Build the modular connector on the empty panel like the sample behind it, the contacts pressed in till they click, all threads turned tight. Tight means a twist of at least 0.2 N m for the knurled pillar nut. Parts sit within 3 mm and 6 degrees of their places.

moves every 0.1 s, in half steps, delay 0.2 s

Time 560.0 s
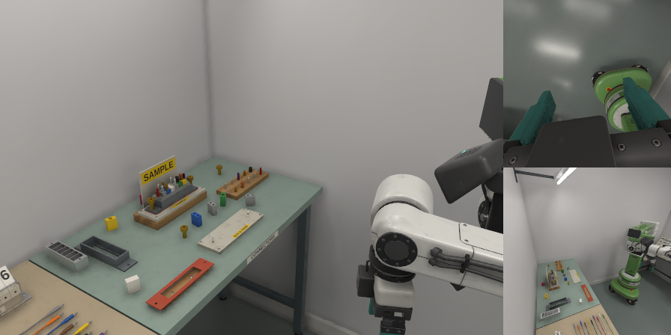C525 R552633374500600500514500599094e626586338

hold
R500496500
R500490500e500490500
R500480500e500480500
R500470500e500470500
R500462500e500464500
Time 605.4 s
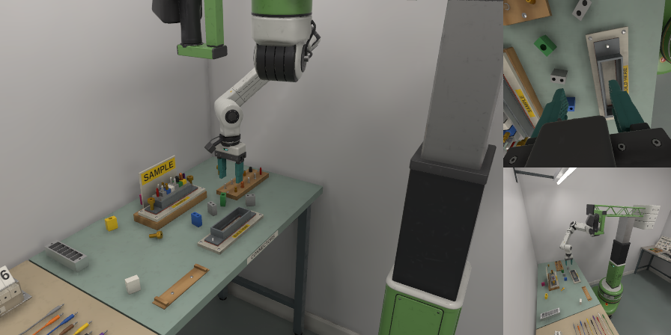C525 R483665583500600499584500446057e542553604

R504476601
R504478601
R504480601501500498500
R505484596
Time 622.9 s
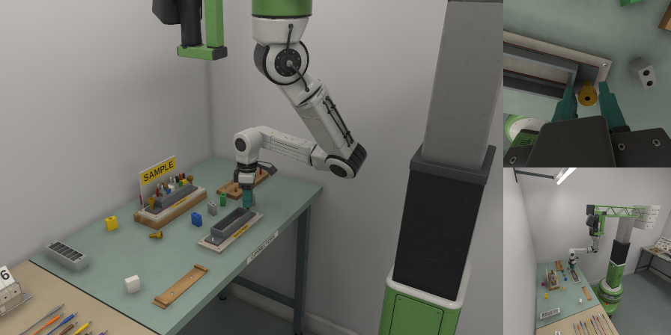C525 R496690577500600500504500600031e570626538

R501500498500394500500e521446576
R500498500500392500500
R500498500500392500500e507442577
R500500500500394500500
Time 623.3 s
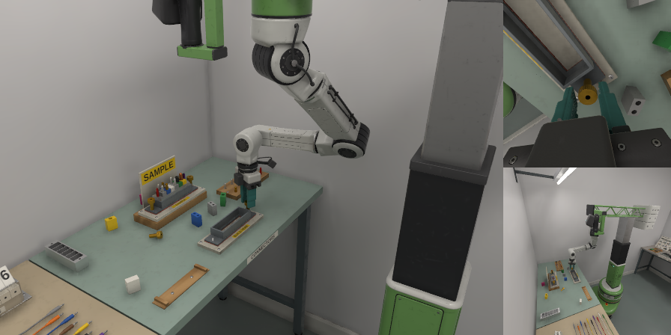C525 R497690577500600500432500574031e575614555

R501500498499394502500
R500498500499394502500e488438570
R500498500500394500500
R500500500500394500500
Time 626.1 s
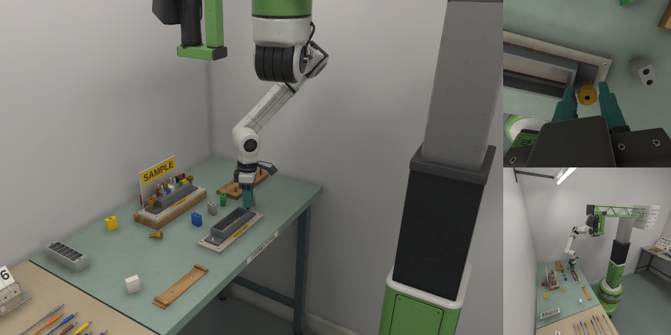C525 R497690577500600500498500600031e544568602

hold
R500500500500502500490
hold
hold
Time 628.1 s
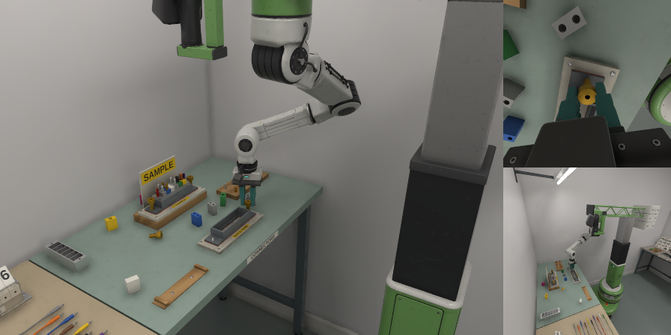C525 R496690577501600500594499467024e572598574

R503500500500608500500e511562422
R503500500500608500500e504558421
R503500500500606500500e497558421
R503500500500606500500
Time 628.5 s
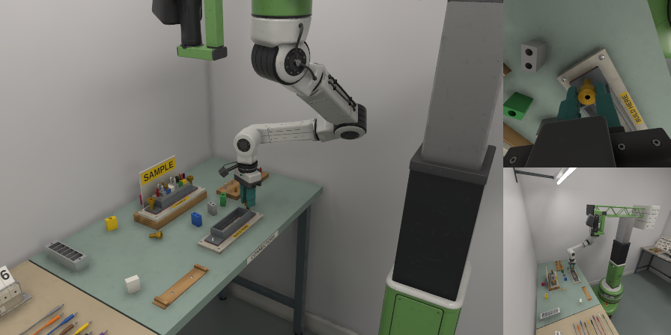C525 R496690577500600500541500409024e575612557

R501500498500606500500e483554422
R501500498500606500500
R500500500500606500500e480536451
R500498500500608500500e493512487
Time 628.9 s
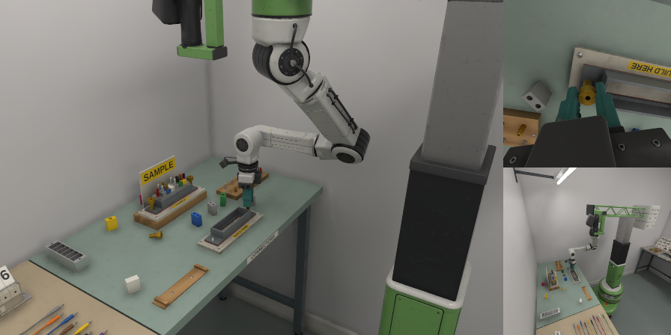C525 R497690577500600500464500407024e572624541

R500498500500608500500e500498503
R499498502500606500500e500496503
R500498503500606500500e500500500
R502498501500606500500e498502499
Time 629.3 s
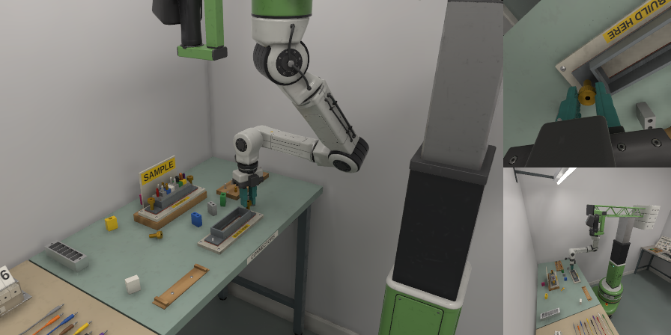C525 R497690577500600500408500462023e571625539

R502498501500608500500e500502497
R502498501500608500500e502496507
R502498501500606500500e504494508
R502498501500606500500e503496502
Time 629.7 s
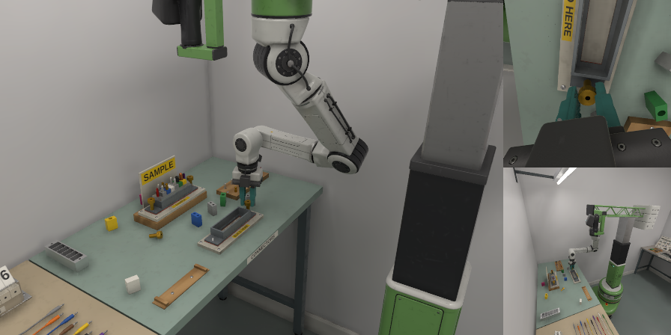C525 R496690577500600500408500540023e570626538

R503498502500608500500e501500498
R503498502500608500500e500502497
R504498501501606498500e491512480
R504498501501596498500
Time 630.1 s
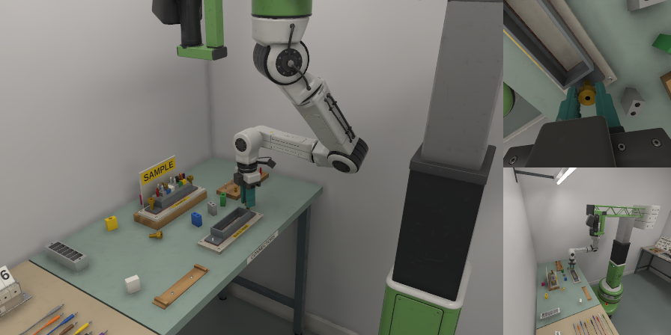C525 R496690577499600500466500594023e570626538

R503498500500558500500
R503498500500520500500
hold
hold
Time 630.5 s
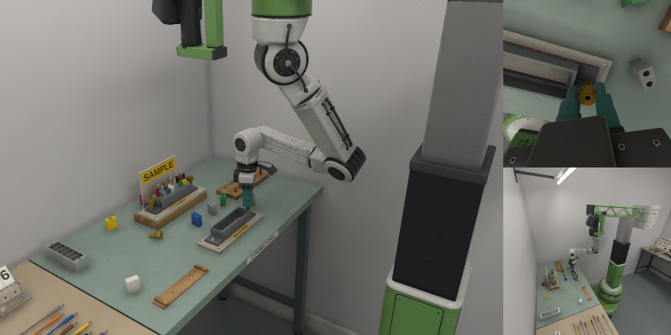C525 R496690577499600500511500599023e567629532

R500500500500500500500
hold
hold
hold
R500500500500500500500
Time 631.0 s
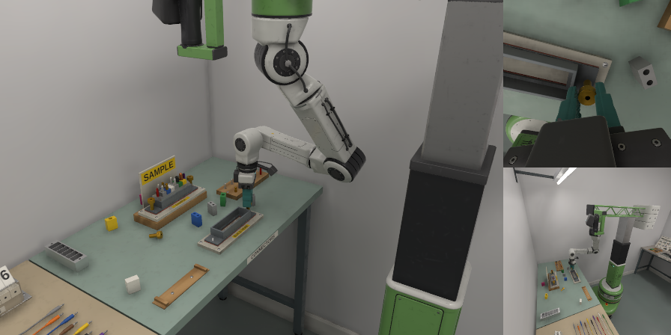C525 R496690577499600500512500599023e567629532

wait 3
R500500500500500500510
R500500500500500500508
hold
hold
R500498500500498500500
R501498498500464500500
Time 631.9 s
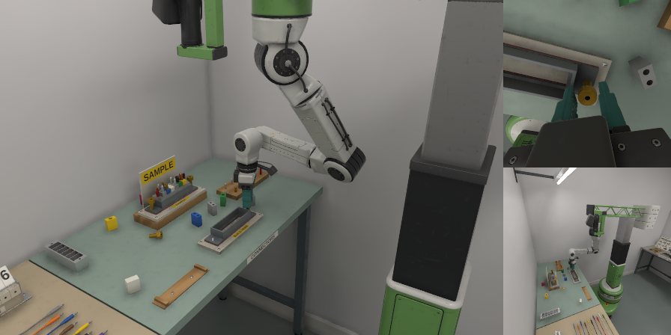C525 R496690577499600500512500599031e567629532

R503498500501422498500e529466554
R504500501501400498500
R501500498500394500500e527448575
R500500500498392499500
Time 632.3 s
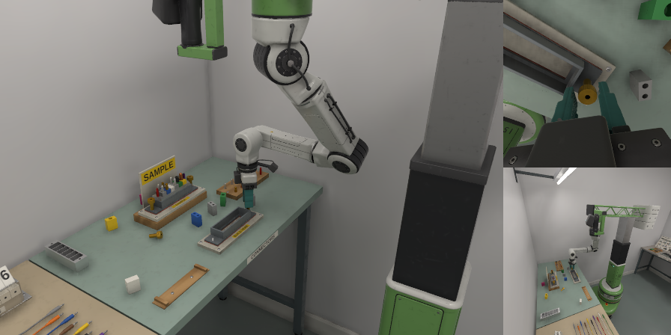C525 R497690577500600501465499594031e572623542

R500498500500392500500e513444577
R500498500499394502500
R501498498499394502500
R500500500500394500500e495440573
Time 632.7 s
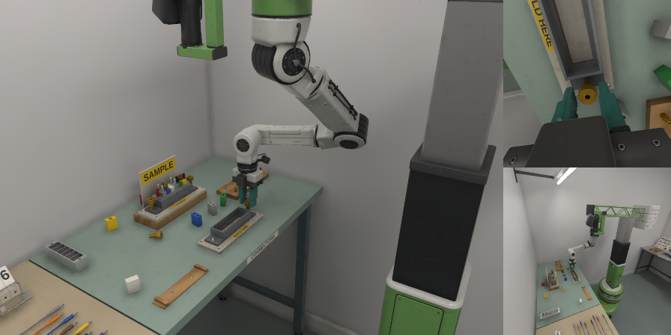C525 R497690577500600500408500539031e575611559

R500500500500394500500
R500500500500394500500
R500500500500394500500e476440565
R500498500500394500500
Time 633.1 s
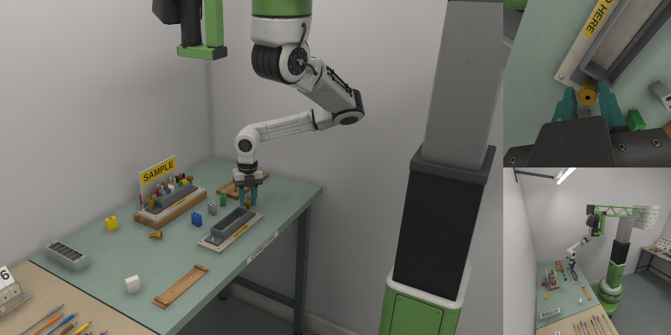C525 R497690577500600500408500461031e572597576

R500498500500394500500
R500500500500392500500e457442557
R501500498497392500500
R500498500498394499500e454450545
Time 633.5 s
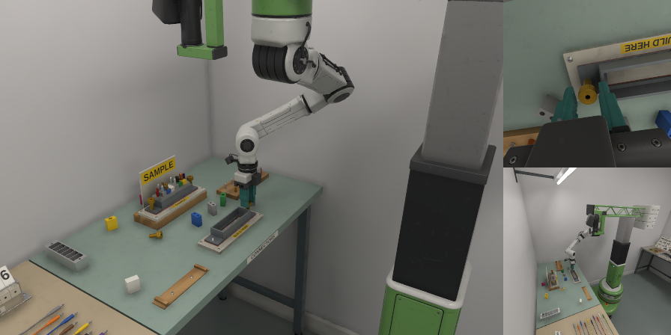C525 R496690577500600501464501407031e564584589

R500498500500394500500e473472524
R500500500499394502500e492492507
R501500498500394500500e499498502
R500498500500394500500e500500500
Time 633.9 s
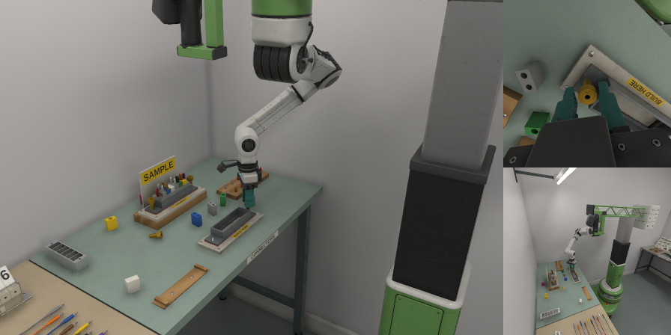C525 R497690577500600500542500409031e557578595

R500498500500392500500e500500500
R502500501500392500500e500500500
R500500500500392500500e500500500
R500500500500394500500e500500500
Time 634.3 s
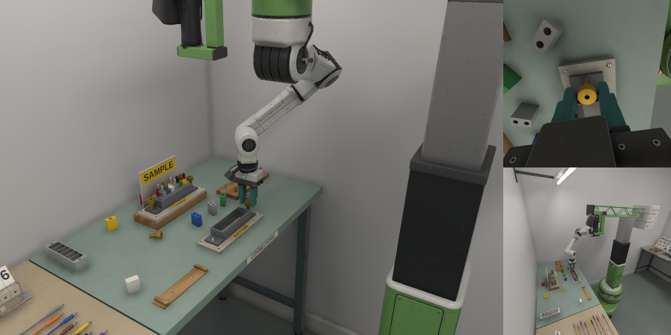C525 R497690577500600500595500468031e557577595

R500500500500394500500e500500500
R500500500500392500500e500500500
R500500500500392500500e500500500
R500500500500392500500e492492507
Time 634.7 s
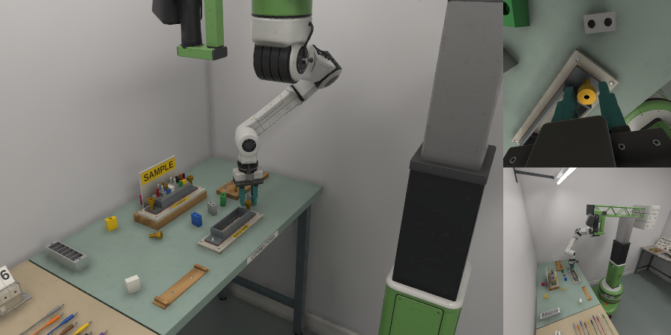C525 R497690577500600500589500546031e557577595

R500498500500392500500e464474523
R500498500500394500500
R498500499500396500500e426450538
R500500500500426500500
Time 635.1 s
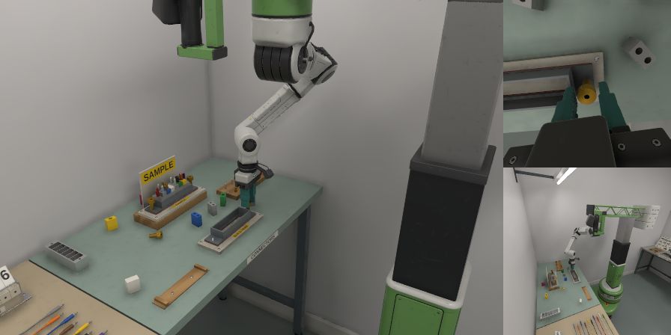C525 R497690577500600500528500596031e550572600

R500498500500468500500
hold
hold
R500500500500500500490
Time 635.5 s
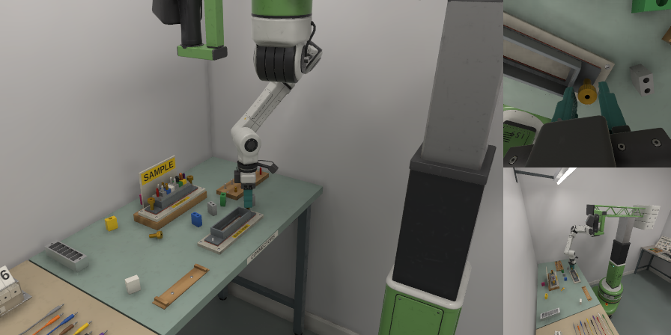C525 R496690577500600500495500600031e542567603

hold
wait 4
R501500498500502500500
R501500498500532500496
R501500498500576500500e560538473
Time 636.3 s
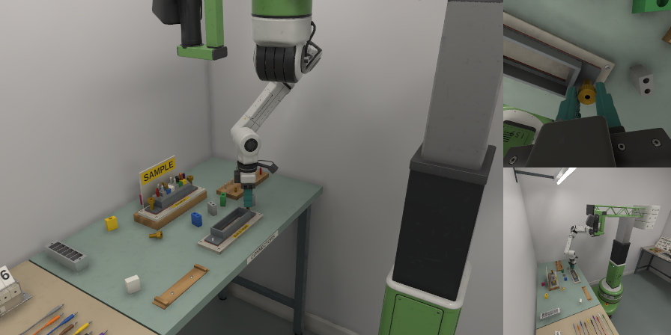C525 R496690577500600500495500600024e542567603

R501500498500600500500e575554460
R501500498500606500500
R501500498500608500500e568558450
R501500498499608502500
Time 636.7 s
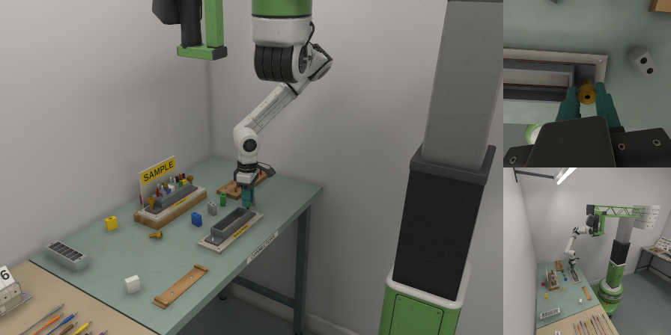C525 R496690577500600501549499587024e556577596

R501500498499608502500e557560441
R501500498499608502500
R501500498500608500500e542564434
R501500498498608499500
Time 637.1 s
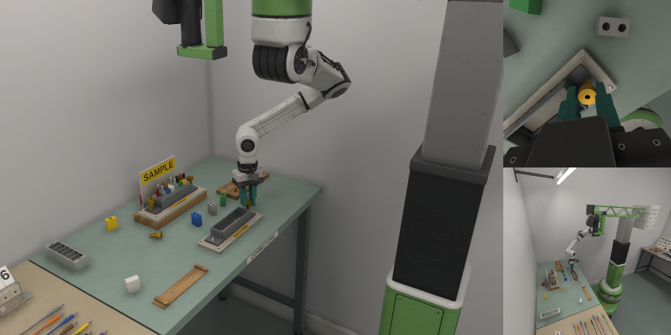C525 R496690577500600500597500525024e568589584

R501500498499608502500e531562430
R501500498499608502500e524562425
R501500498500608500500e516564423
R503500500500608500500e508562422
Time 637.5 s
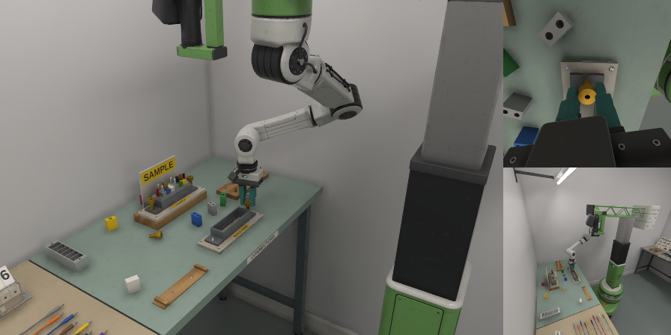C525 R496690577500600500585500448024e574603569

R501500498500608500500e501560422
R501500498500606500500e494558421
R501498498500586500500
R503498500500558500500e492530455
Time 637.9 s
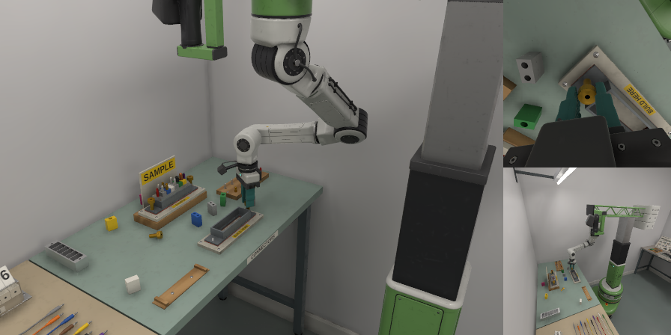C525 R496690577500600500521500402024e574616552

R503498500500540500500
R501498498500536500500
R501498498500536500500e493520474
R501498498500536500500
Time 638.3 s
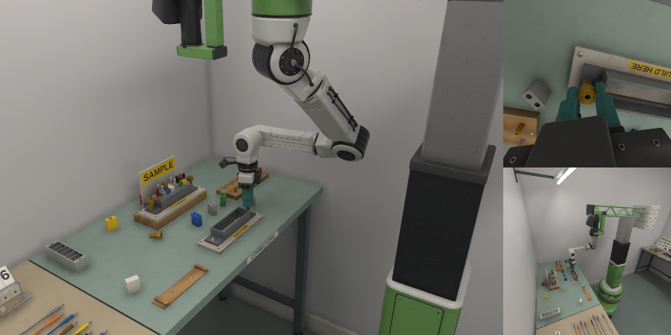C525 R496690577500600500478500402024e573621545

R503498500500556500500
R503498500500584500500e488516473
R501498498498602499500e498502496
R501498498498606499500e502496507
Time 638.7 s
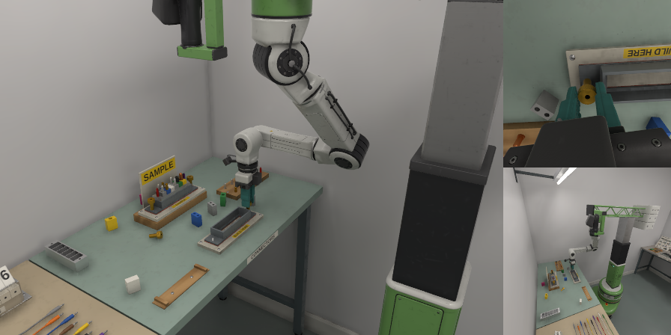C525 R496690577500600500443500418024e571625538

R501498498500608500500e502498501
R503498500500608500500e500500497
R501498498500608500500e500502497
R501498498500608500500e500502497
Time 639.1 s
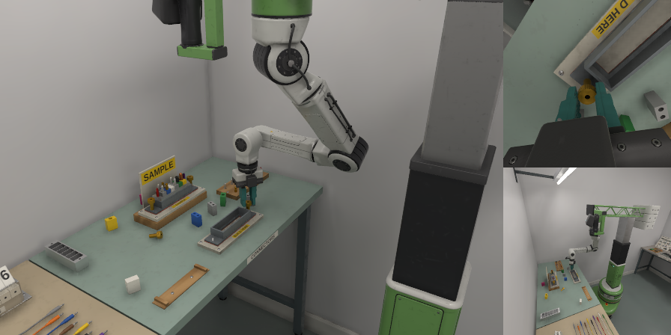C525 R496690577500600500401500483024e570625539

R501498498500606500500e500502497
R501498498499606502500e503498502
R501498498499608502500e503496502
R503498500500606500500e500498500
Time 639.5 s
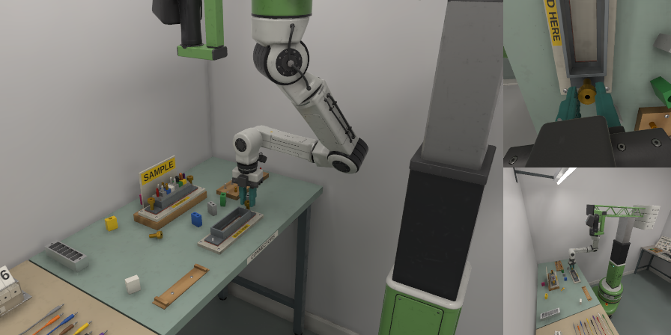C525 R496690577500600500419500559024e570626538

R503498500500586500500e498500499
R501498498500558500500e500498503
R501498498500540500500
R501498498500536500500
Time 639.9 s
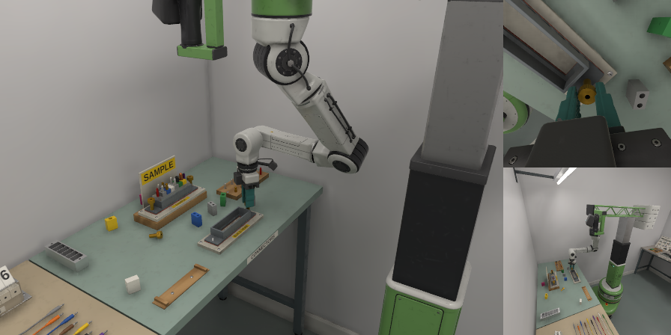C525 R496690577500600500475500597024e570625538

R501498498500536500500
R501498498498534499500
R503498500498524499500
R503498500500510500500
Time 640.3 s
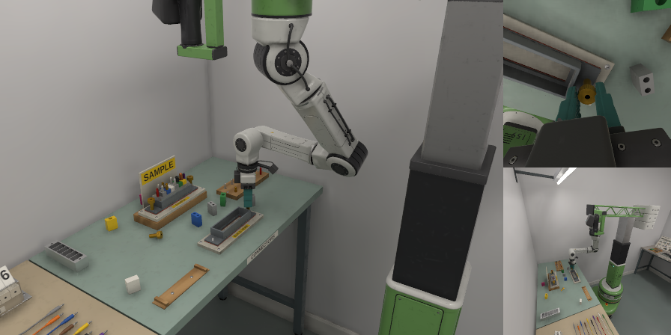C525 R496690577500600500503500600024e568628534

hold
hold
R500500500500500500500
hold
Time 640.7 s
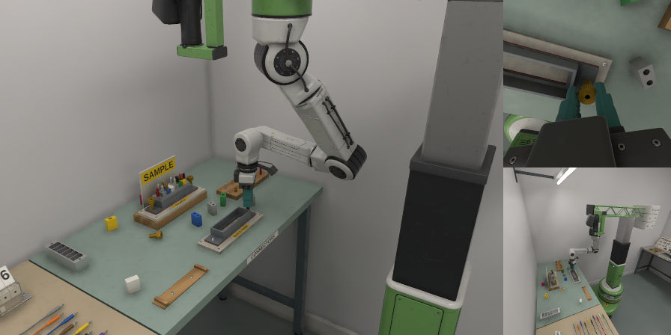C525 R496690577499600500511500599024e568628533

hold
hold
R500500500500500500510
R500500500500500500508
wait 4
R500498500500492500500
R501498498500454500500
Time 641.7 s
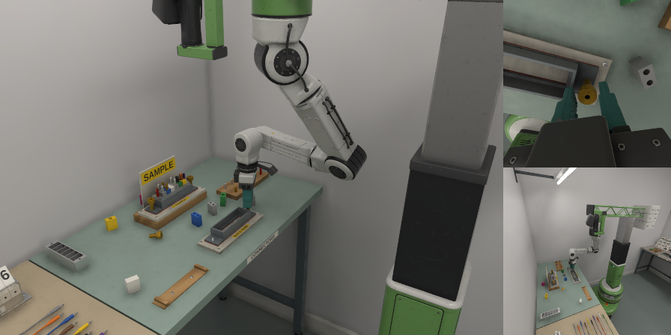C525 R496690577500600500511500599032e568628533

R503498500501414498500e528462561
R502498501501396498500
R500500500500394500500e523446577
R500500500499394502500
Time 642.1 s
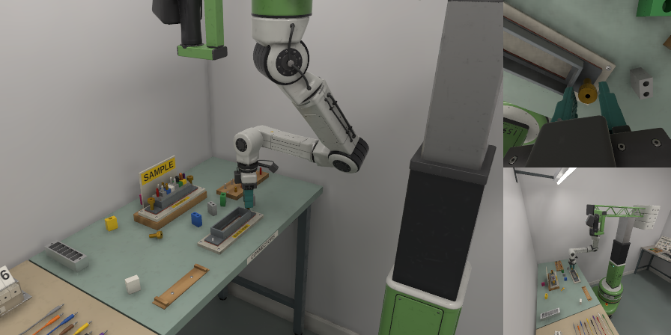C525 R497690577500600501468499595032e573621545

R500500500499394502500e510444574
R500498500500394500500
R500498500500394500500
R500500500500392500500e488440572
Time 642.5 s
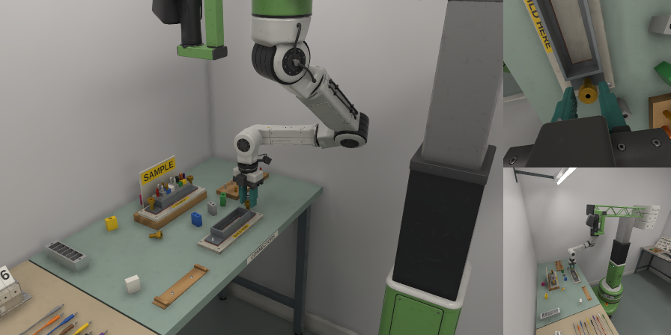C525 R497690577500600500410500543032e575609562

R500500500500394500500
R500498500500394500500
R500498500500394500500e470440566
R500500500499394502500
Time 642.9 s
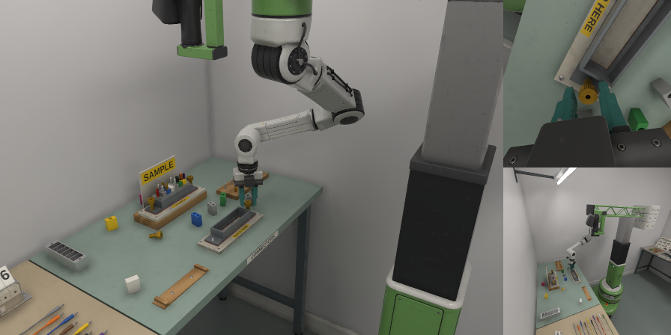C525 R497690577500600500406500465032e571595578

R501500498499394502500
R500498500500392500500
R498498499500392500500e446444552
R500500500500394500500e465464531
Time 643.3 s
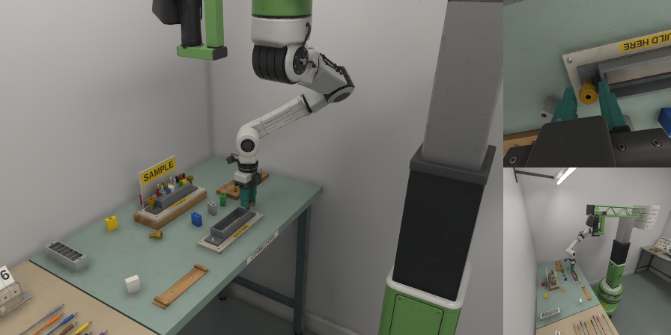C525 R497690577500600500460500408032e562582591

R502500501500394500500e487488510
R500500500500394500500e499498502
R500498500500394500500e501502498
R500498500500392500500e501502498
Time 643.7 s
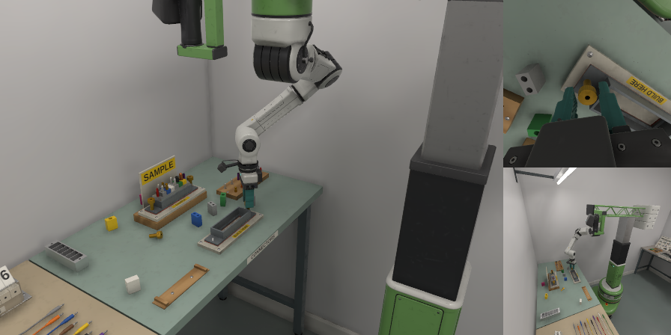C525 R497690577500600500539500408032e557577595

R500500500500392500500e499498502
R500500500500394500500e497500500
R500500500500394500500e500500500
R500500500500392500500e500502500
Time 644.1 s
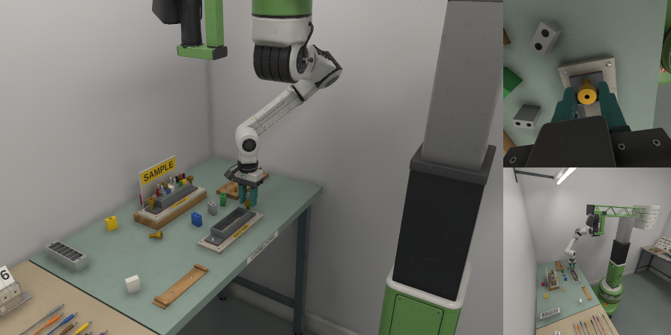C525 R497690577500600500593500464032e557577595

R500500500500392500500e500502500
R500498500500392500500e500500500
R500498500500394500500e497500500
R500500500500394500500e475482516
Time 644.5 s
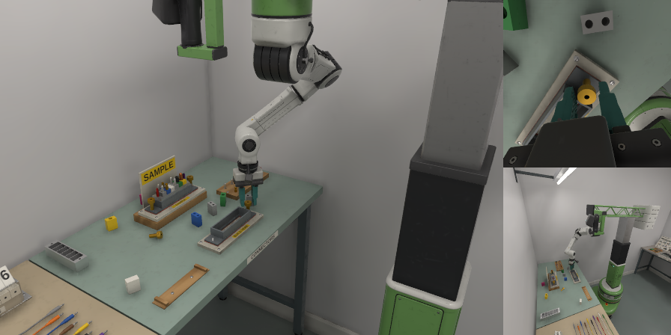C525 R497690577500600500591500542032e557577595

R501500498500392500500
R501500498500392500500e428450539
R500498500500400500500
R500498500500438500500
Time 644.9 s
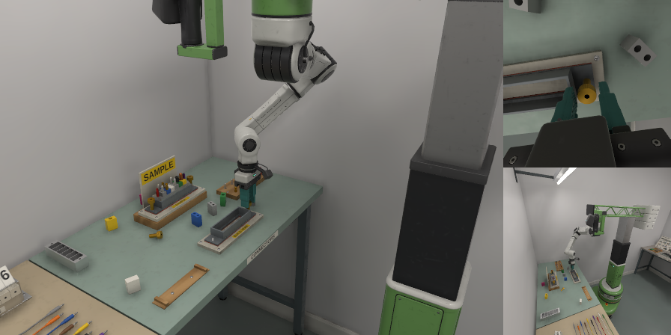C525 R497690577500600500532500595032e547570601

hold
R501500498500498500500
R500500500
R500500500500500500486
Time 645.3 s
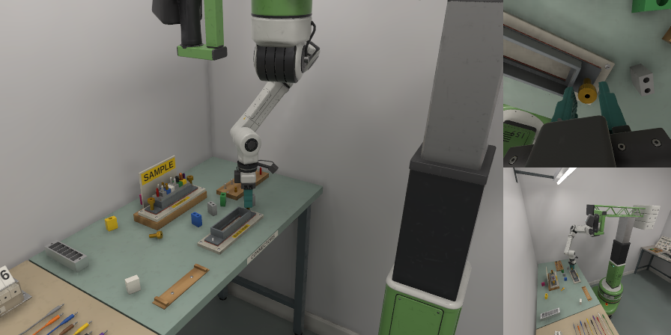C525 R497690577500600500495500600032e541566603

hold
hold
hold
hold
hold
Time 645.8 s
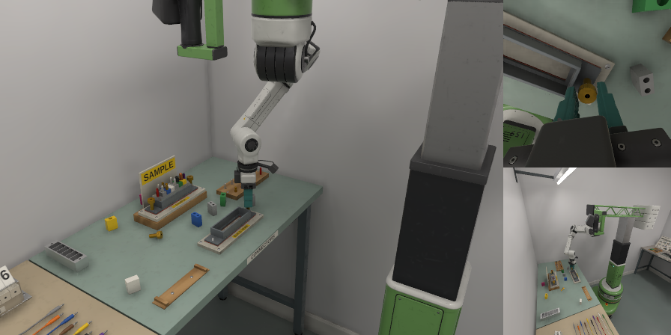C525 R497690577500600500495500600024e541566603

R500500500500508500500
R500500500500546500490e541524484
R500500500500586500500
R500500500500606500500e578554460
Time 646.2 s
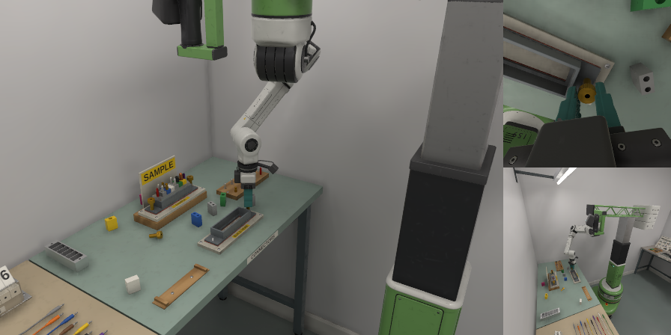C525 R497690577500600500509500600024e544568602

R500500500500610500500
R500500500500610500500e570560448
R500500500500608500500
R500500500500608500500e555560441
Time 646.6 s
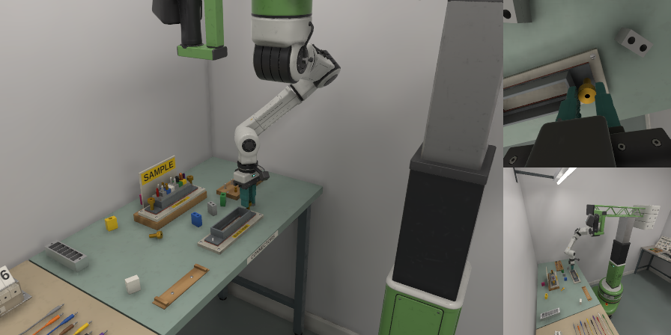C525 R497690577500600500578500562023e560580593

R502500501500610500500
R502498501500610500500e542562434
R502498501500608500500
R502498501500608500500e529564428
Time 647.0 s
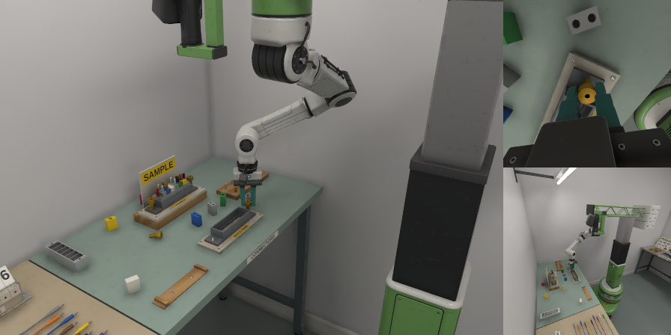C525 R496690577500600500599500485023e570593580

R502498501500610500500
R502498501500610500500e516562423
R503498500500608500500e509562418
R503498500500608500500
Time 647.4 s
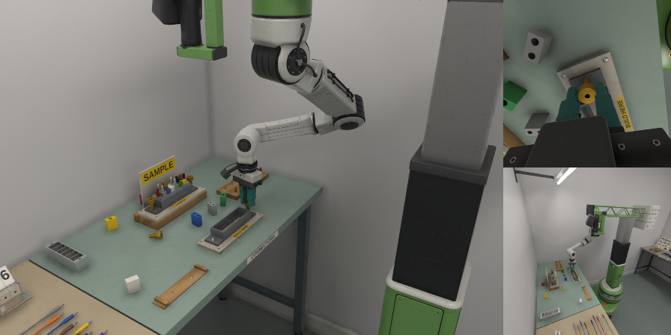C525 R496690577500600500556500417023e575607564

R503498500500610500500e492558420
R503498500500610500500e486558415
R503498500500608500500e478554418
R503498500500608500500e482538439
